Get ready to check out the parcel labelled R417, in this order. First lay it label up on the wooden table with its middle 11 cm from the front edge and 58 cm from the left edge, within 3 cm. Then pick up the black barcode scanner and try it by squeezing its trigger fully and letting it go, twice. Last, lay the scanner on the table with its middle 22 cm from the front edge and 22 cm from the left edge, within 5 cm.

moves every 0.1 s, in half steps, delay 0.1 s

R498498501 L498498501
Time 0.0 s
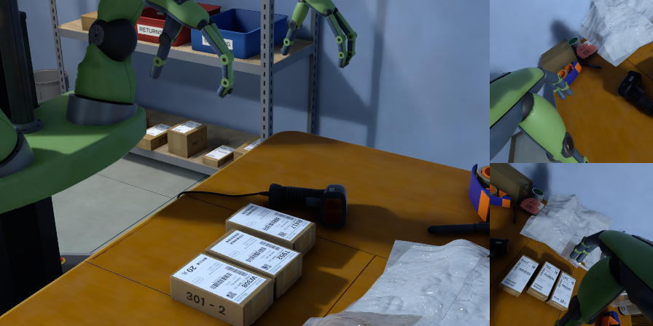C526 R476589511500600500585500447118t515472641i523610644m506610644e359521539 L533606599500600500415500553118t515527641i523390644m506390644e451524682

Rt500499500i500502499
Rt500493496i500509495m500505497
Rt500485491i500517489m500514492
Rt500481486i500519486m500518487
Ri500515488m500512490
Rt500492493m500511491
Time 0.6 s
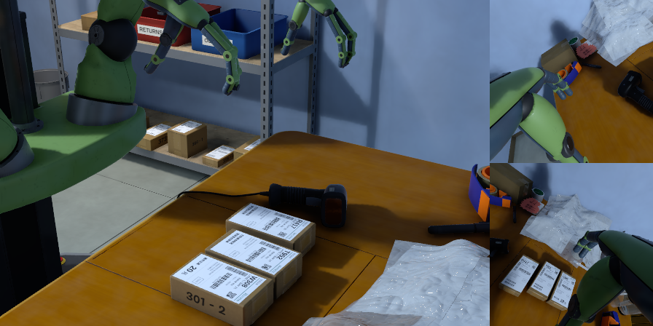C526 R476589511500600500585500447118t515457632i523627633m506624635e359521539 L533606599500600500415500553118t515527641i523390644m506390644e451524682

Rt500496496
hold
hold
R504510502
R513528505
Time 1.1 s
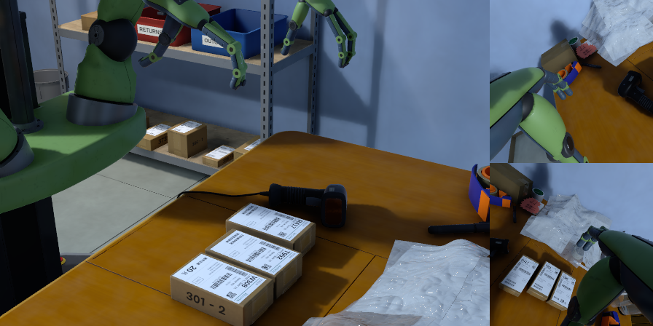C526 R476589511500600500585500447118t515450624i523635626m506634627e359521539 L533606599500600500415500553118t515527641i523390644m506390644e451524682

R527556508
R541576511
R549592513
R553600515499502498500
R555604514
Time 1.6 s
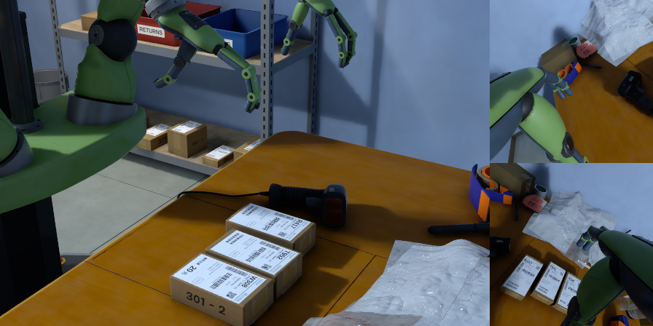C526 R483604513500600500585501447118t515450624i523635626m506635627e371523539 L533606599500600500415500553118t515527641i523390644m506390644e451524682

R555606514
R556606515
R555606514500502500500
R556604515
R557604512
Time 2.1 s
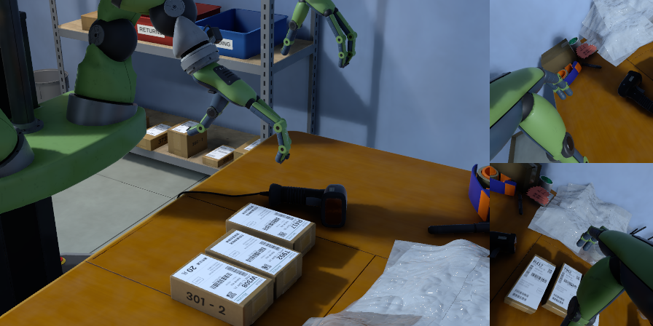C526 R496627516499600500584500446118t515450624i523635626m506635627e392529542 L533606599500600500415500553118t515527641i523390644m506390644e451524683

R553602515
R549596513
R541580511
R532564508
R521540505501502497500
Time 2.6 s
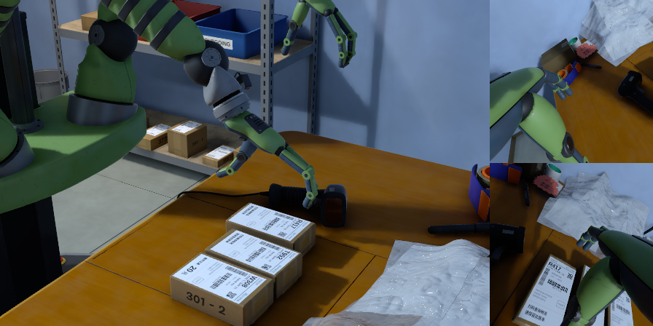C526 R507648519499600500584501445118t515450624i523635626m506635627e409538547 L533606599500600500415500553118t515527641i523390644m506390644e451524683

hold
R503504501
hold
L497498499
hold
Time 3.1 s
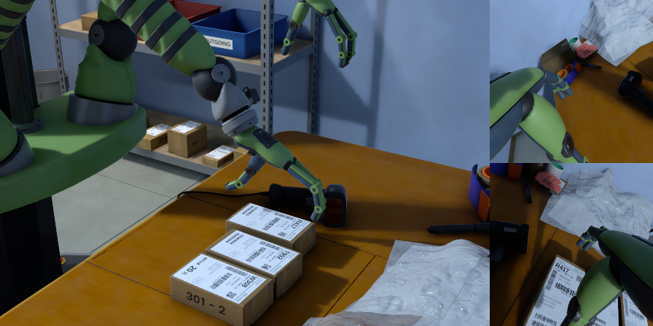C526 R510652519500600500583500445118t515450624i523635626m506635627e412539549 L533606599500600500415500553118t515527641i523390644m506390644e451524683

hold
hold
R496496501
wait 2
R497498499
R497498499
hold
R496502501
R494516502
R489532502500498500500
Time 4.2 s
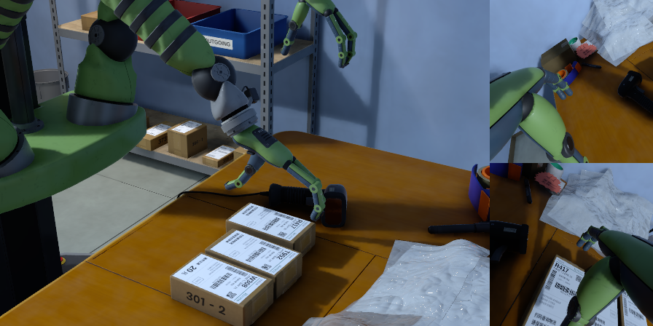C526 R509652519500600500583500445118t515450624i523635626m506635627e412539549 L533606599500600500415500553118t515527641i523390644m506390644e451524683

R489544502
R489546502
R494542502
R496532501
R497520499
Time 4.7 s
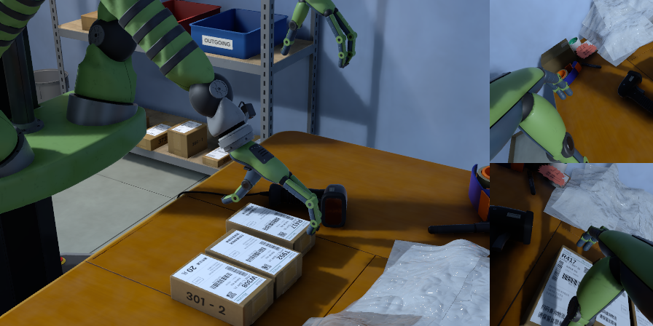C526 R508661520500600500584500445118t515450624i523635626m506635627e417542554 L533606599500600500415500553118t515527641i523390644m506390644e451524683

hold
hold
hold
Rt500503503i500496503m500497503
Rt500508508i500491508m500491508
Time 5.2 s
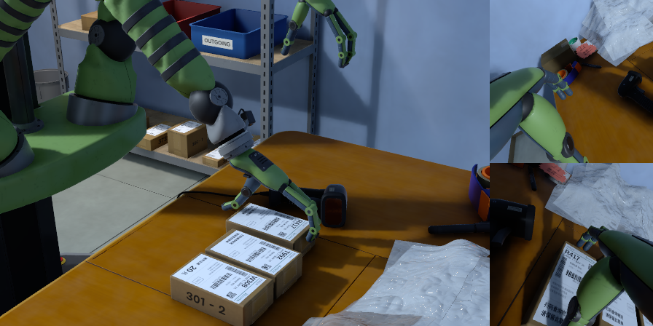C526 R508663520500600500584500445118t515450625i523634627m506634627e418543555 L533606599500600500415500553118t515527641i523390644m506390644e451524683

Rt500511510i500489510m500488510
Rt500507506i500495504m500495503
Rt500503501i500496500m500498499
Rt500511506i499489501m500495499
Rt500523511i499482504m500490501
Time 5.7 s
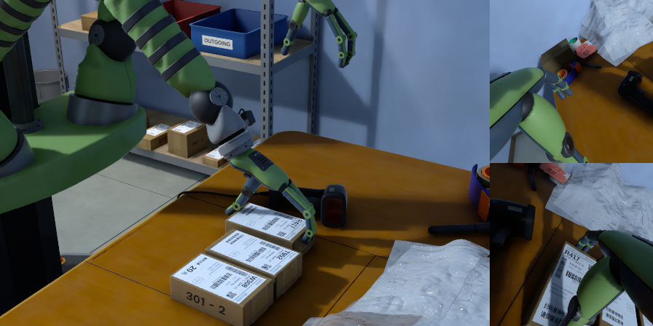C526 R508663520500600500584500445118t515458632i523625634m506626633e418543555 L533606599500600500415500553118t515527641i523390644m506390644e451524683

Rt500524511i499483504
R492500503t500526512i499480506m500488503
R477500513t500524511i499479506
R457502526
R439500539t500522510m500486503
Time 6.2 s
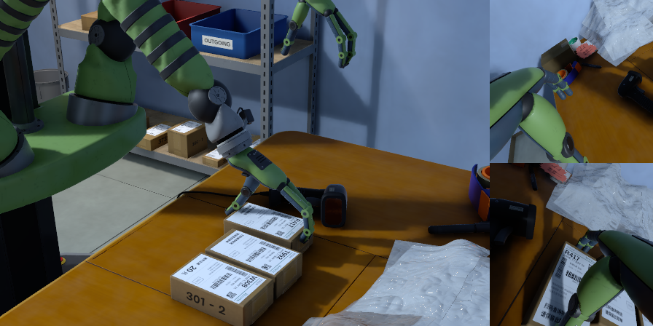C526 R505663522500600501584501445118t514462635i523625634m506625634e417541557 L533606599500600500415500553118t515527641i523390644m506390644e451524683

R428502544
R425502546
R424500549
R424500549
R423500547t501521509
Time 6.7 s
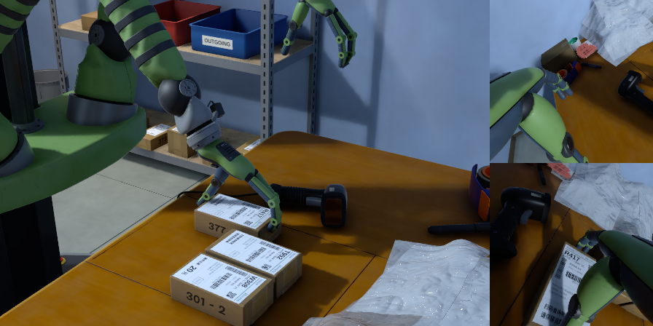C526 R491663531500600501584501445118t514462635i523624634m506624634e413537572 L533606599500600500415500553118t515527641i523390644m506390644e451524682

R420500542
R419500530e474498590
R420502506e481500568
R423502479
R429502452
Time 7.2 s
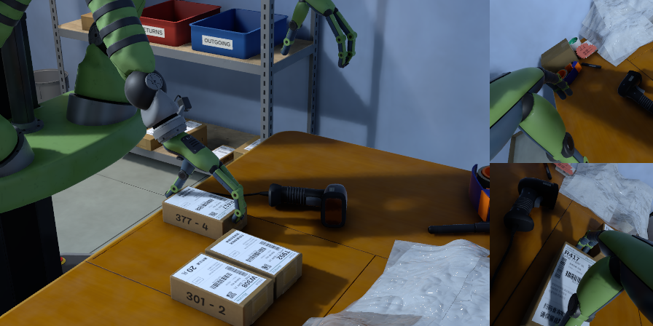C526 R475663537500600501584500445118t516461635i523624634m506624634e407535590 L533606599500600500415500553118t515527641i523390644m506390644e451524682

R440502436
R452500436t498520509
R463500445
R475500466
hold
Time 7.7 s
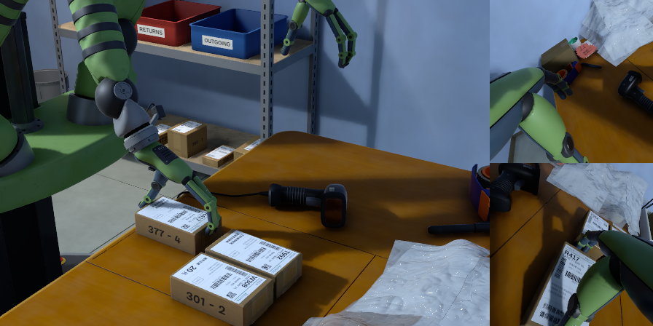C526 R464663525500600501584501445118t516462635i523624634m506624634e406533584 L533606599500600500415500553118t515527641i523390644m506390644e451524682

hold
Rt497518508i500479505m500487503
hold
Rt498512506i500485504m500491502 L496500498500502500500t500497501i500503500m500503500
Rt500504502i499496501m500498500 L497508488499508498500t500496502i500505500m500505500
Rt501500499i499501499m500501499 L493518476499516498500i500505500m500505500
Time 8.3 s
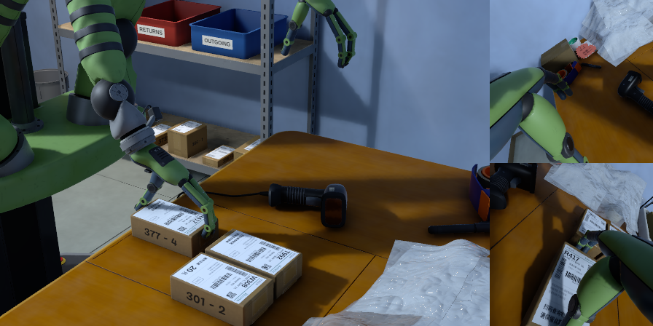C526 R464663524500600500584500445118t515460634i523624634m507624635e406534585 L533606598500600500416500554117t515525642i523393644m506393644e452524682

Rt501500499i500502498m500502498 L493530461501528497500t500496501i500501500m501500500
Rt501500499i500502498m500502498 L491538451501534497500t500492503i500503501m500501500
Rt501499499i500502498m500502498 L491546443499540496500t500498500i500503500m500503500
Rt501498499i500503498m500503498 L490548442499542496500t500495501i500505500
Ri500502499 L489548440499544496500t500488503i500509501m500505500
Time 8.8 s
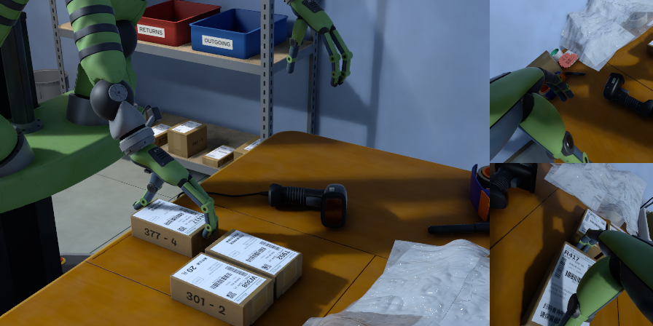C526 R463663524500600500584500445118t516457631i523628631m507628631e406534585 L532615588502600500432502574106t515518644i523398644m506397644e459527678

R499496498t500499499i499500500m500501499 L489548440499544496500t500503499i500499500m500501500
R499482498i500499500 L490548439498542497500
R497462499e460472484 L490550439498542497500
R498434501t500499499i500501500 L489550437498542497500m500499500
R496414498t499498499 L489548440498542497500
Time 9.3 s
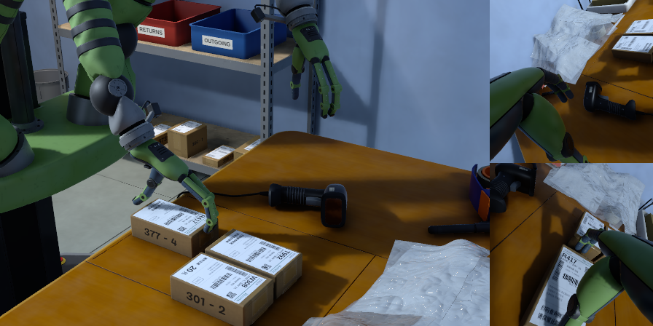C526 R463659524500600500584500445118t516456630i523628631m507629631e404532584 L531625576505600499457503590108t515521643i523398644m506398644e469532674

R492404491t499497499i500502500m500501500 L489544445498540497500
R484406484t499498499 L491540451498536497500
R468414471 L491542451499536496500
R447424449t500499499 L490544446499538496500
R427436431 L491546443499540496500
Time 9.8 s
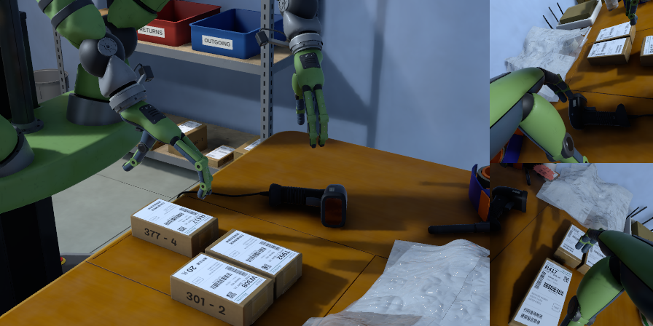C526 R461640521500600500584500445118t515453628i523630631m507630631e377519562 L529635564507600496485505599109t515521643i523398644m506397644e483543670

R418444421 L492544445498538497500
R416450419 L492538452498534497500
R416450419 L493530464499528498500
R419452422 L496520476499518498500
R422452427e373550426
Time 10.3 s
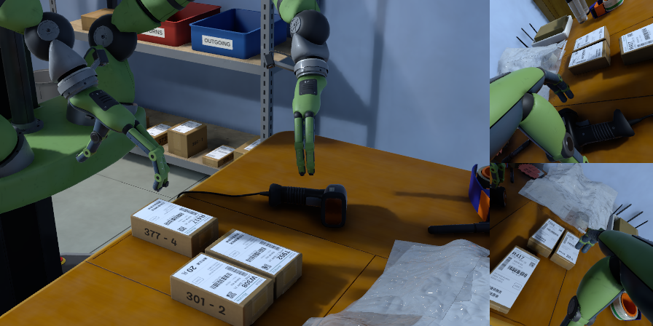C526 R444628504501600500584500445118t515453628i523630631m507630631e345521538 L528644553508600494511505599109t515521643i523398644m506397644e495557665

R433458437498498501500e392550440 L498502497
R447466449e419544455
R465478466e452528475
hold
hold
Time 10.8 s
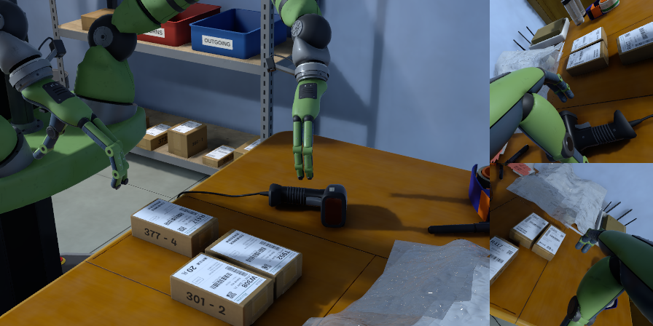C526 R431621491500600500584500446118t515453628i523630631m507630631e321532525 L528645552508599493513506599109t515521643i523398644m506397644e496559664

R498498501
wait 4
R501498504 L497496502
hold
hold
hold
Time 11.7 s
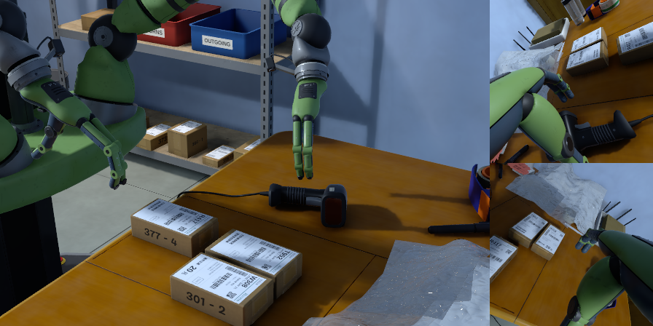C526 R431621491500600500584500446118t515453628i523630631m507630631e321532525 L527644552508599493513506599109t515521643i523398644m506397644e496559664

hold
L500522500
L499550498
L497580499
L497590499
L498580501
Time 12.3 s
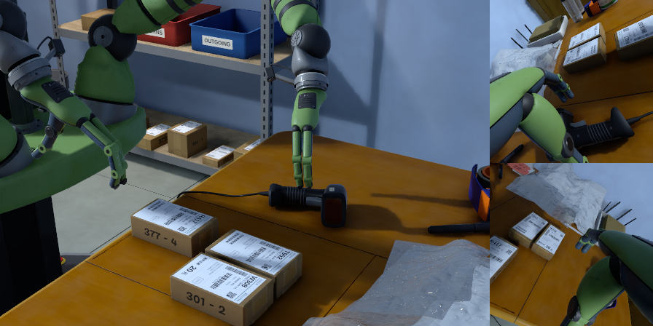C526 R431621491500600500584500446118t515453628i523630631m507630631e321532525 L527651552508600494513505599109t515521643i523398644m506397644e498562662

L498562501
L499536503
hold
hold
hold
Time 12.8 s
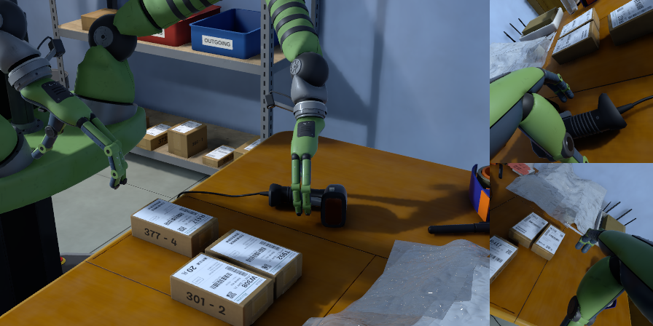C526 R431621491500600500584500446118t515453628i523630631m507630631e321532525 L527664552508599493513506599109t515521643i523398644m506397644e501568660

Lt500496502i500508500m500504500
Lt500497501i501515501
Lt500497501i504515501
Lt500497501i503513501
Lt500497501i501512500m500501500
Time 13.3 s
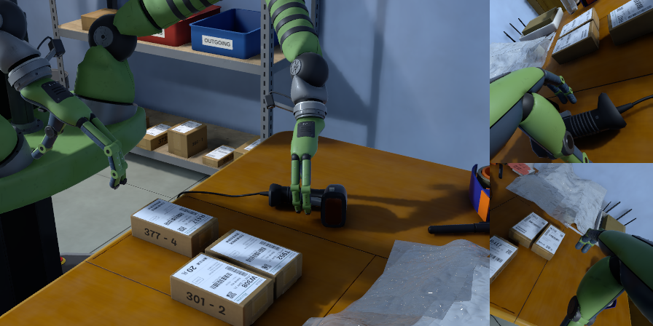C526 R431621491500600500584500446118t515453628i523630631m507630631e321532525 L527664552508599493513506599096t515518644i526413645m506401644e501568660

Li499511500
Lt501497501i499511500
Lt501496501i499510500
Lt501495500i498510499
Li498511499
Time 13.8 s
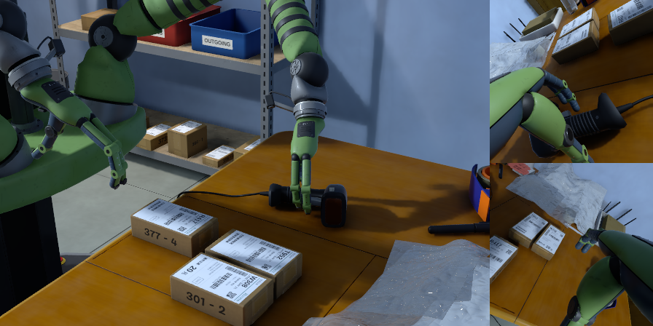C526 R431621491500600500584500446118t515453628i523630631m507630631e321532525 L527664552508599493513506599081t516513646i525431645m506402644e501568660

Lt501494500
Lt501492500
Lt500495499i500503499
Lt500499498
Lt500501499
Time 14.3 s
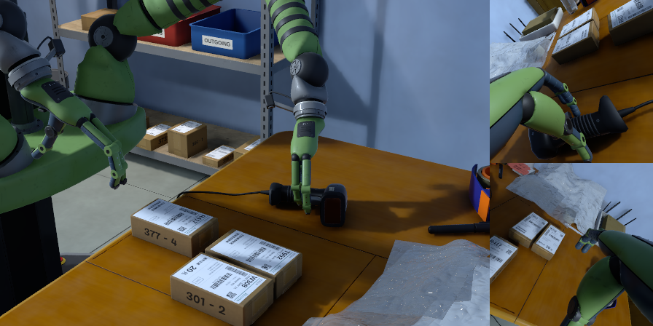C526 R431621491500600500584500446118t515453628i523630631m507630631e321532525 L527664552508599493513506599069t517505644i523441644m506402644e501568660

Lt502487502
Lt502485502i499500500
Lt502485502i499499500
Lt502484501
Lt502484501i499507498
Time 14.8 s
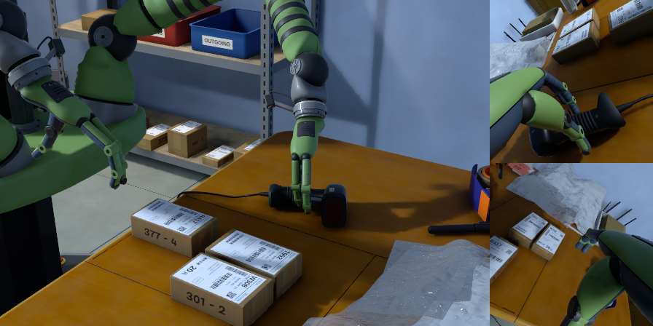C526 R431621491500600500584500446118t515453628i523630631m507630631e321532525 L527664552508599493513506599059t519493646i523436645m506402644e501568661

Lt501484500i498513496
Lt501484500i499514496
Lt501484500
hold
hold
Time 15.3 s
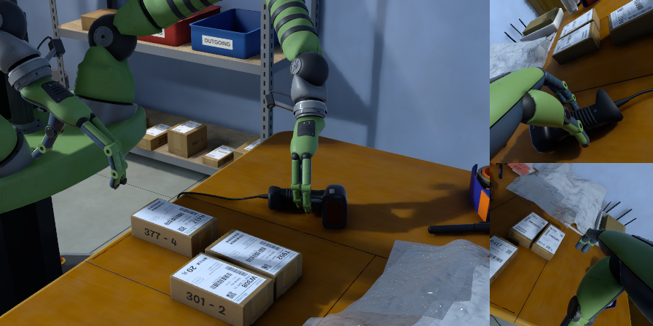C526 R431621491500600500584500446118t515453628i523630631m507630631e321532525 L527664552508599493513506599053t520484647i525431646m506402644e501568661

L498492501
L498480501
L497460499
L497440499
L500422500
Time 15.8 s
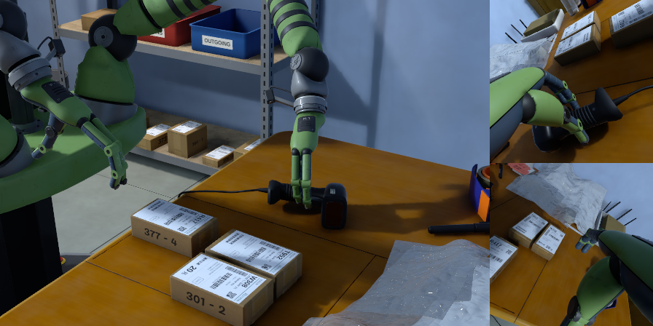C526 R431621491500600500584500446118t515453628i523630631m507630631e321532525 L527659552508599493513506599052t520483647i525430647m506402644e500565661

L501416502
L501424502500498500500
L498440501
L498464501
hold
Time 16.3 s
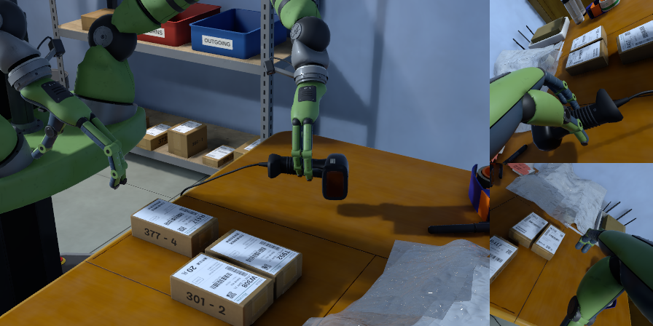C526 R431621491500600500584500446118t515453628i523630631m507630631e321532525 L527644552508599494512505599052t520483647i525429647m506402644e496559663

hold
hold
hold
hold
hold
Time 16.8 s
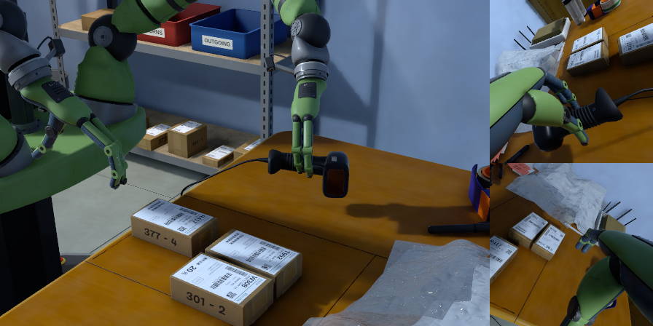C526 R431621491500600500584500446118t515453628i523630631m507630631e321532525 L527644552508600494512505599052t520483647i525429647m506402644e496558663

hold
hold
hold
hold
hold
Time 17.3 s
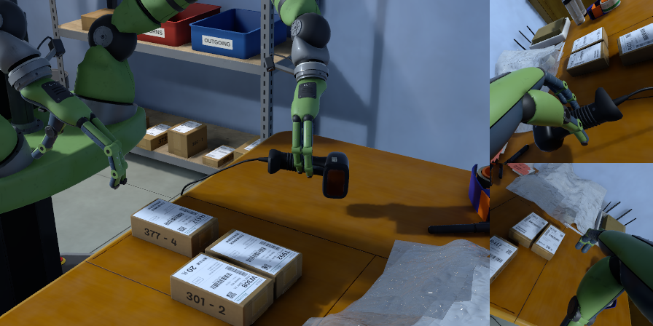C526 R431621491500600500584500446118t515453628i523630631m507630631e321532525 L527644552508600494512505599052t520483647i525429647m506402644e496558663

Lm500505500
Lm500513500
Lm501509502
Lm502506503
Lm502506503
Lm502507503
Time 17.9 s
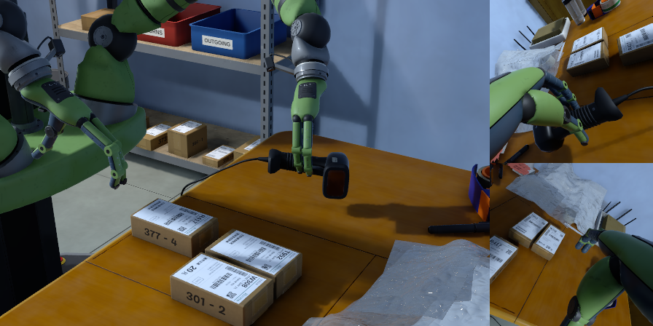C526 R431621491500600500584500446118t515453628i523630631m507630631e321532525 L527644552508600494512505599047t520483647i525430647m508412646e496558663

Li498514496m501507503
Lm500507503
Lm499509501
hold
hold
